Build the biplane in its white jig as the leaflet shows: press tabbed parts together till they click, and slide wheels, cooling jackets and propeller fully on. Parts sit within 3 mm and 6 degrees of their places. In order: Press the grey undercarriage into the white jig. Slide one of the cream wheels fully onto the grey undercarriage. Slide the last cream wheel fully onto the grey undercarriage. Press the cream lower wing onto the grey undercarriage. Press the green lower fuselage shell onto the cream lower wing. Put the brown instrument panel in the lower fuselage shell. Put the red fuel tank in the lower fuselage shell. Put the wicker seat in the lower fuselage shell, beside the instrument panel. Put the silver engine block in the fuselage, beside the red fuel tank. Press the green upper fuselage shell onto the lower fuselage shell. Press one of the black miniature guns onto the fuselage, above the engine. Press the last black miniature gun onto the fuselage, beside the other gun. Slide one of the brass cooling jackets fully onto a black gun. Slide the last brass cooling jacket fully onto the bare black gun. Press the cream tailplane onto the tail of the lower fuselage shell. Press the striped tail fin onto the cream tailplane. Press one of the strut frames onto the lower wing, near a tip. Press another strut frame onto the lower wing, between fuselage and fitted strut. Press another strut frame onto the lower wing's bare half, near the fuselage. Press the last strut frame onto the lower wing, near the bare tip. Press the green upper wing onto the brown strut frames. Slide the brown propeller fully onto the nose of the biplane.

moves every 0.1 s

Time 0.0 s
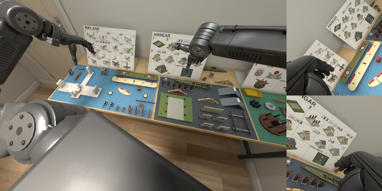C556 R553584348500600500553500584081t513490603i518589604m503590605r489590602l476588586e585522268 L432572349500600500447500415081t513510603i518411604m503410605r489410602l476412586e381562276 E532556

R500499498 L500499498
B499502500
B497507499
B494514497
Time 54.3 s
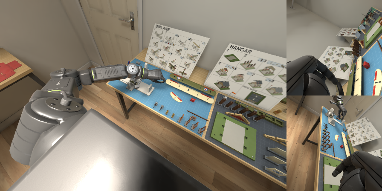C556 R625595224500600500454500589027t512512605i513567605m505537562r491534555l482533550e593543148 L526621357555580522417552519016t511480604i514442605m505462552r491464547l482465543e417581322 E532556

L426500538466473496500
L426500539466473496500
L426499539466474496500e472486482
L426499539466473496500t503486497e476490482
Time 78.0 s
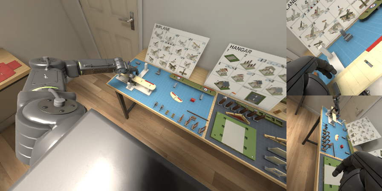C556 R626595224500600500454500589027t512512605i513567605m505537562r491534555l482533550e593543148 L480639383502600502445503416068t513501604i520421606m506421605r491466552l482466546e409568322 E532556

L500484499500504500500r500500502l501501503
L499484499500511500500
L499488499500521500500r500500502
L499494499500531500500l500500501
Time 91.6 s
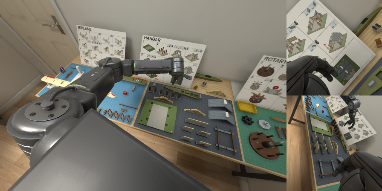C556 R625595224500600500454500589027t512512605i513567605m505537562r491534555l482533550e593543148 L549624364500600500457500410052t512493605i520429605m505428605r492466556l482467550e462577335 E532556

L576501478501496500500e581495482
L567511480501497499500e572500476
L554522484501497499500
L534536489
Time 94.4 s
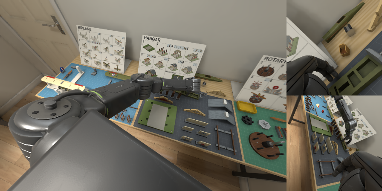C556 R625595224500600500454500589027t512512605i513567605m505537562r491534555l482533550e592543148 L575650357500600499463499407052t512493605i520429605m505428605r492466556l482467550e494585319 E532556

hold
L499504499
L499501499
hold
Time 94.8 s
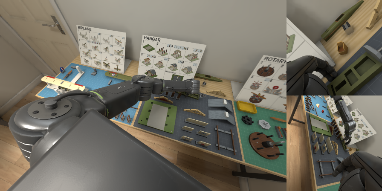C556 R625595224500600500454500589027t512512605i513567605m505537562r491534555l482533550e592543148 L575652357500600500463500407052t512493605i520429605m505428605r492466556l482467550e495586318 E532556

hold
Lt500498500i500502500m500503500
Lt500496500i500504500m500505500
Lt500496500i500505500m500505500
Lt500496500i500505500m500505500
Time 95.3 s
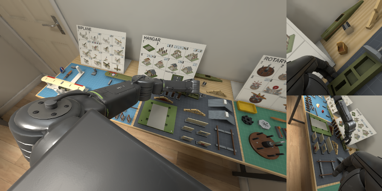C556 R625595224500600500454500589027t512512605i513567605m505537562r491534555l482533550e592543148 L575652357500600500463500407044t513489605i520433605m505433605r492466556l482467550e495586318 E532556

Lt500496500i500505500m500505500
Lt500496500i500505500m500505500
Lt500496500i500505500m500505500
Lt500496500i500506500m500505500
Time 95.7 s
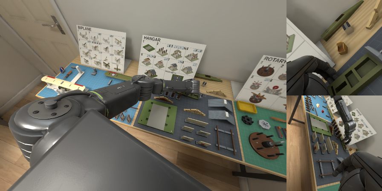C556 R625595224500600500454500589027t512512605i513567605m505537562r491534555l482533550e592543148 L575652357500600500463500407036t513486605i520438606m505438606r492466556l482467550e495586318 E532556

Lt500498500i500501500m500501500
Lt501493499i499503499m500502499r500500499l500500499
Lt501487497i499505498m500504498r500500497l500500498
Lt501485497i499507499m500506498l501500498
Lr500500497l501500498
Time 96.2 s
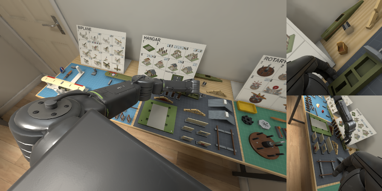C556 R625595224500600500454500589027t512512605i513567605m505537562r491534555l482533550e592543148 L575652357500600500463500407034t513485604i520439605m505438605r492466553l482467549e495586318 E532556

Li499508499m500507498l501500498
Lr500500498
L498495500r500500498l500500498
L498490500
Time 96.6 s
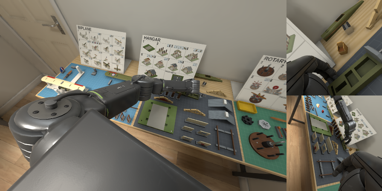C556 R625595224500600500454500589027t512512605i513567605m505537562r491534555l482533550e592543148 L575652357500600500463500407034t513485604i520439606m505439605r492467551l483467546e495586318 E532556

L498481500r500500498l500500498
L499474500e495488511
L499464500
L499456500i500508498r500499498l500499499
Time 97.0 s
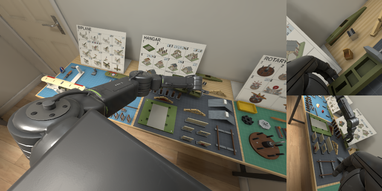C556 R625595224500600500454500589027t512512605i513567605m505537562r491534555l482533550e592543148 L575643357500600500463500407034t513485604i520439606m505439605r492467549l482467544e493583321 E532556

L499448499
L498443499e494475516
L498439500e496465518
L498438500t501486497r499499499l500499499e498454519
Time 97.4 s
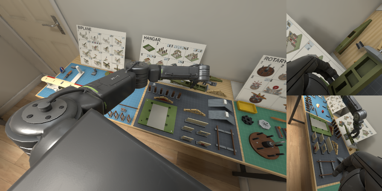C556 R625595224500600500454500589027t512512605i513567605m505537562r491534555l482533550e592543148 L575625357500600500463500407033t513485604i520439605m506439605r492466548l482466544e490576327 E532556

L499437500e499446517
L499437499e501440514
L498436499e502438510
Re501500501 L498437500e501436506
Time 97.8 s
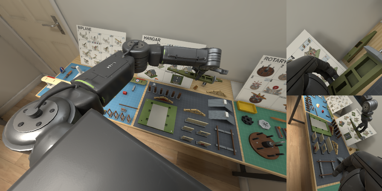C556 R625596224500600500454500589027t512512605i513567605m505537562r491534555l482533550e592543148 L575606357500600500463500407034t513485604i520440605m506439605r491465547l482465543e490558332 E532556

L498439500e501439501
L498444500e503444497
L498456500e500459496
L498468500e501472496
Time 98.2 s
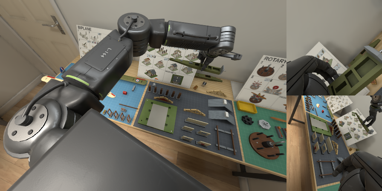C556 R625595224500600500454500589027t512512605i513567605m505537562r491534555l482533550e592543148 L575590357500600500463500407034t513485604i520440605m506439605r491465547l482465543e490540332 E532556

L498482500e502485497
Le501493498
hold
hold
hold
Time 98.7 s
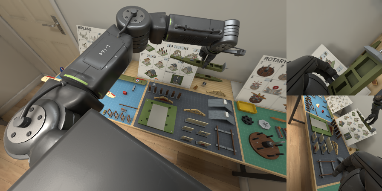C556 R625596224500600500454500589027t512512605i513567605m505537562r491534555l482533550e592543148 L575586357500600499463500407034t513485604i520440605m506439605r491465547l482465543e490536331 E532556

B499503500
B497512500
B494524500
B491536499
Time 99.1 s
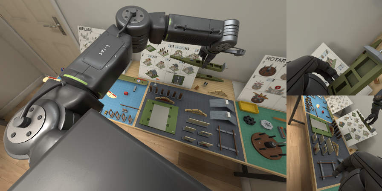C556 R624596225500600500454500589027t512512605i513567605m505537562r491534555l482533550e590543148 L574586357499600500463500407034t513485604i520440605m506439605r491465547l482465543e487536332 E532556

B489546499
B487555500
B485560500
B484562499
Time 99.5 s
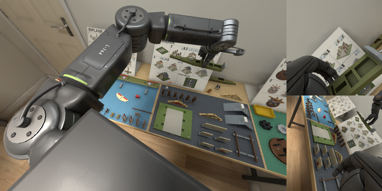C556 R625595224500600500454500589027t512512605i513567605m505537562r491534555l482533550e592543147 L575586357500600499463500407034t513485604i520440605m506439605r491465547l482465543e489536332 E532556

L500499498 B485561499
B486558500
B487552500
B489543499
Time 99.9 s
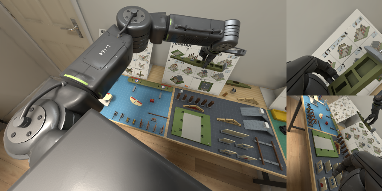C556 R626595224500600500454500589027t512512605i513567605m505537562r491534555l482533550e593543147 L576586357500600499463500407034t513485604i520440605m506439605r491465547l482465543e491536331 E532556

B492533499
B495520500
B498508500
hold
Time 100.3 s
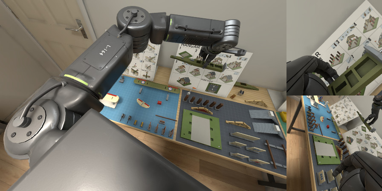C556 R626595224501600500454501589027t512512605i513567605m505537562r491534555l482533550e594543147 L576586357500600499463499407033t513485604i520440605m506439605r491465547l482465543e492536331 E532556

hold
hold
hold
hold
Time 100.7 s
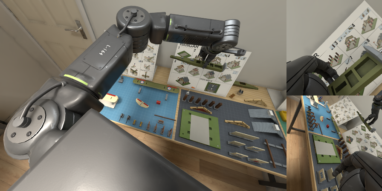C556 R625596224500600500454500589027t512512605i513567605m505537562r491534555l482533550e592543148 L575586357500600500463500407033t513485604i520440605m506439605r491465547l482465543e489536332 E532556

hold
hold
L499499499
L493500500500502500500
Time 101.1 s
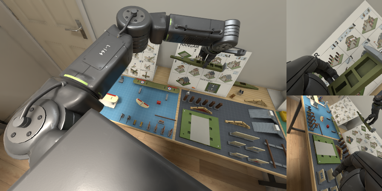C556 R625596224500600500454500589027t512512605i513567605m505537562r491534555l482533550e592543148 L575586357500600500463499407033t513485604i520440605m506439605r491465547l482465543e490536331 E532556

L484501500500504500500t502486498r500499500e485494506
L470504499500508500500e470489511
L456507499500512500500e453490516
L441511497500516500500e435495519
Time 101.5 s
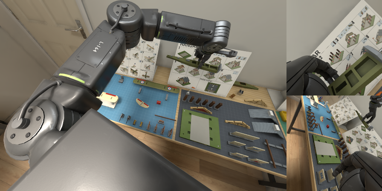C556 R625596224500600500454500589027t512512605i513567605m505537562r491534555l482533550e592543148 L568587357500600500456500410034t513485604i520440605m506439605r491464547l482465543e481534335 E532556

L429513497500520500500e422502518
L422515496499522500500e412511514
L419515496499523500500
L418515496499524501500
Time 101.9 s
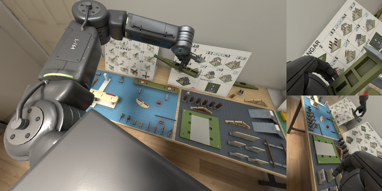C556 R625596224500600500454500589027t512512605i513567605m505537562r491534555l482533550e592543148 L546592356501600501437501422034t513485605i520440605m506439605r491464547l482465543e455536340 E532556

L418516496500524501500
L418516496500524501500
L418515496500524500500
L418515496500524500500
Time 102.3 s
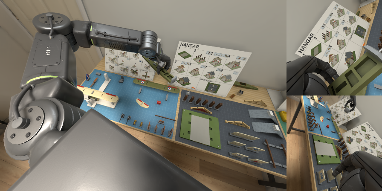C556 R625596224500600500454500589027t512512605i513567605m505537562r491534555l482533550e593544148 L520597355500600501419501442034t513485605i520440605m506439605r491464547l482465543e426542334 E532556

L418515497500524500500
L419516497500523501500
L419516497500523501500
L419515497500523500500
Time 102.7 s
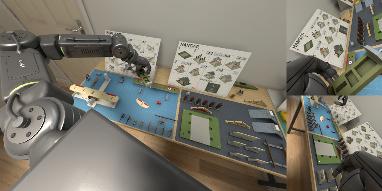C556 R626596224500600500454500589027t512512605i513567605m505537562r491534555l482533550e593544148 L498602354500600501408500462034t513485605i520440605m506439605r491464547l482465543e403547320 E532556

L419515497500524500500
L419515497500524500500e465513453
L419515497500524500500e472513456
L419515497500524500500e478514462
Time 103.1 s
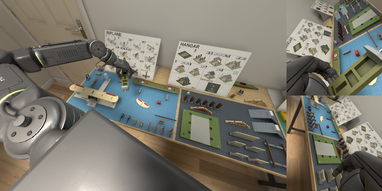C556 R626595224500600500454500589027t512512605i513567605m505537562r491534555l482533550e593544148 L472606353500600502401500487034t513485605i520440605m506439605r491464547l482465543e391551305 E532556

L420517496500523500500
L421522497500520500500
L423527497500516500500
L424532497499513501500
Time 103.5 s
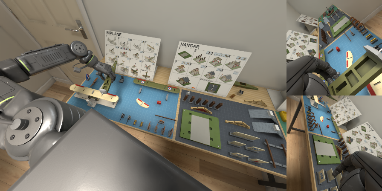C556 R626595224500600500454500589027t512512605i513567605m505537562r491534555l482533550e593544148 L444614352501600502401501513034t513485605i520440605m506439605r491464547l482465543e386555295 E532556

L426534497500511501500
L430535497500510501500e499496499
L438534497500508501500e501495504
L455531498500506501500e504493511
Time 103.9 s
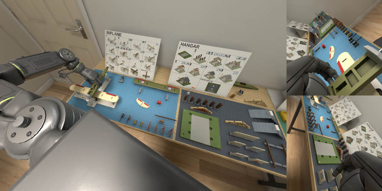C556 R626595224500600500454500589027t512512605i513567605m505537562r491534555l482533550e593544148 L424623352502600502403501523034t513485605i520440605m506439605r491464547l482465543e385554293 E532556

L473527499e505494513
L487518499
hold
hold
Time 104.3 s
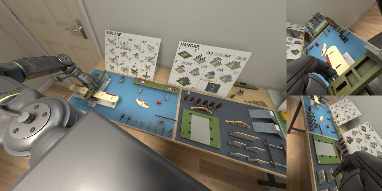C556 R626595224500600500454500589027t512512605i513567605m505537562r491534555l482533550e593544148 L415632351501600501404501527034t513485605i520440605m506439605r491464547l482465543e386553296 E532556

Lt500485497
L500500500500500501500
hold
hold
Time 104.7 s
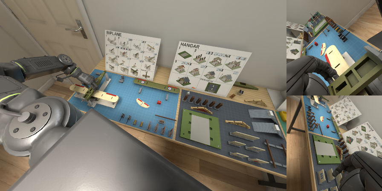C556 R626595224500600500454500589027t512512605i513567605m505537562r491534555l482533550e593544148 L415632351501600501404500527033t513485604i520440605m506439605r491464547l482465543e386553296 E532556

hold
hold
L500499499
L501499499
hold
L501500499
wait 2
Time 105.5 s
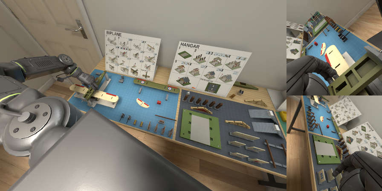C556 R626595224500600500454500589027t512512605i513567605m505537562r491534555l482533550e593544148 L415632351500600501404500527033t513485604i520440605m506439605r491464547l482465543e386553296 E532556

hold
L500501499
L500502499501500500500
L500502499
hold
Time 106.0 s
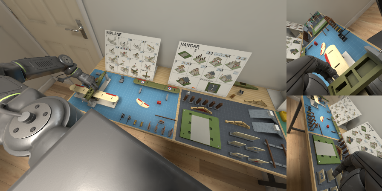C556 R626595224500600500454500589027t512512605i513567605m505537562r491534555l482533550e593544148 L415633351500600502404500527033t513485604i520440605m506439605r491464547l482465543e386553296 E532556

L500502499
L500503499
L500504500
L500504500t502485497
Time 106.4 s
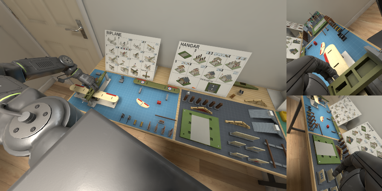C556 R626595224500600500454500589027t512512605i513567605m505537562r491534555l482533550e593544148 L415634351500600502404500527033t513485604i520440605m506439605r491464547l482465543e386553296 E532556

hold
hold
L500500499
hold
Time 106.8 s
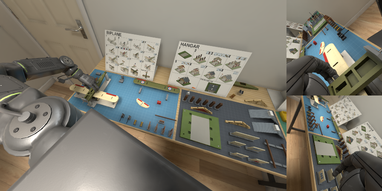C556 R626595224500600500454500589027t512512605i513567605m505537562r491534555l482533550e593544148 L415634351500600502404500527033t513485604i520440605m506439605r491464547l482465543e387553297 E532556

hold
Lt502478495i498511498m499510497
Lt503470491i498515496m499514495
Lt503469490
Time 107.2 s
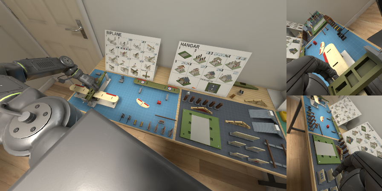C556 R626595224500600500454500589027t512512605i513567605m505537562r491534555l482533550e593544148 L415634351500600502404500527033t513485604i520440605m505440605r491464547l482465543e387553297 E532556

Li498516496m500514495
hold
L500500500
L500501500500501501500
L500502499
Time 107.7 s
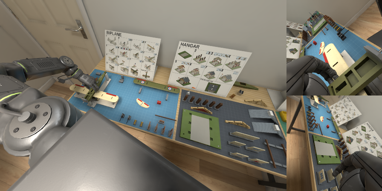C556 R626595224500600500454500589027t512512605i513567605m505537562r491534555l482533550e593544148 L415635351500600502404500527032t513484604i520440606m506440605r491464547l482465543e387553297 E532556

L500503499
L500504499500500500500
L500505499
L500506499
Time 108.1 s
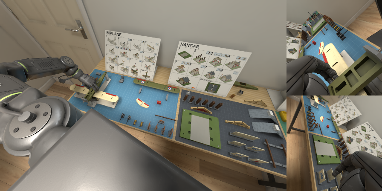C556 R626595225500600500454500589027t512512605i513567605m505537562r491534555l482533550e593544148 L415635351500600502404499527032t513485604i520440605m506440605r491464547l482465543e387553298 E532556

L500507499
L499509500
L499510500
L499511500
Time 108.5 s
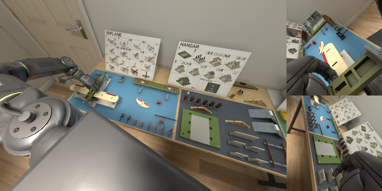C556 R626596225500600500454500589027t512512605i513567605m505537562r491534555l482533550e593544149 L415636352500600502404499527032t513485604i519441605m506440604r491464547l482465543e387553299 E532556

hold
hold
hold
L499507500
L499504500
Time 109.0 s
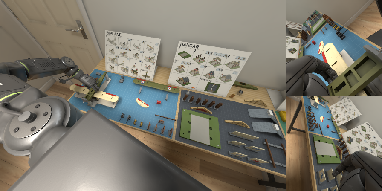C556 R626596225500600500454500589027t512512605i513567605m505537562r491534555l482533550e593544149 L415636352500600503404499527032t512486604i519441605m506441604r491464547l482465543e387553299 E532556

L499502500
L499500500
L499498499
L499496499
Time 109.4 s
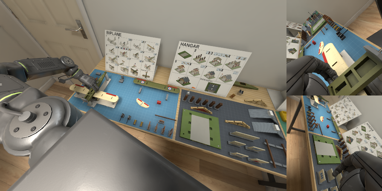C556 R626595225500600500454500589027t512512605i513567605m505537562r491534555l482533550e593544148 L415635351500600502404499527032t513485604i519441605m506440605r491464547l482465543e387553298 E532556

hold
hold
L500497499t503469490i499516495m499515495
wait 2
L500498499t501484497i499508498m500508498
L500499499t500499500i499500500m501500500
Lt500501500i499499500m500499500
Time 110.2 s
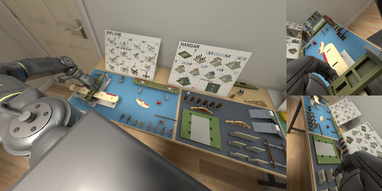C556 R626595224500600500454500589027t512512605i513567605m505537562r491534555l482533550e593544148 L415635351500600502404499527034t513486605i520440606m506439605r491464547l482465543e387553297 E532556

L500498499t500501500i500498500m500498500
L500493499t500501500i500498500m500498500
L500485498t500502500i500498500m500498500
L503475493t500507500i500492500m500492500r500500502l500500502
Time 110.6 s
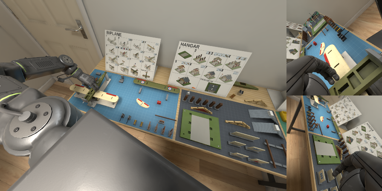C556 R626595224500600500454500589027t512512605i513567605m505537562r491534555l482533550e593544148 L415632351500600502404499527040t513489605i520437606m506436605r491464547l482465543e386553296 E532556

L508467485t500506500i500492500r500501503l500501503
L514467474t500503500r500502506l500502505
L519471466
L518480468t500499500r500500503l500500502
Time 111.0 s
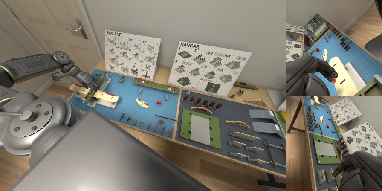C556 R626595225500600500454500589027t512512605i513567605m505537562r491534555l482533550e593544148 L420622343499600503404499527051t513493605i520429606m506430605r492466553l482467548e382551287 E532556

L514486475r500500502l501500501
L509493485r500500502l501500501
hold
Ll500500501
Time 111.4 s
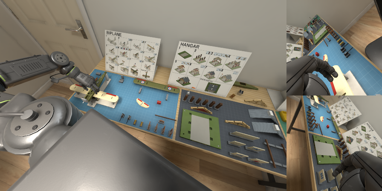C556 R626595225500600500454500589027t512512605i513567605m505537562r491534555l482533550e593544148 L423620338499600502404499527051t513492605i520429606m506430605r492466555l482467549e381550281 E532556

Ll500500501
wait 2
B500501505
B499505518
B498511536
